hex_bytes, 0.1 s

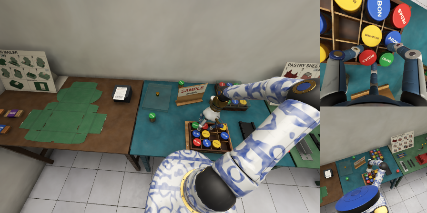R 259 723 369, -21 95 -22, -93 -13 35, 58, tips 0 -35 147, 38 22 147, -27 17 148. Base. Camera 795, 0 81 58, 100 0 0

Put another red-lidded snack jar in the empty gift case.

8048027F48008008008E18007F18008008008007EA80E800800800800
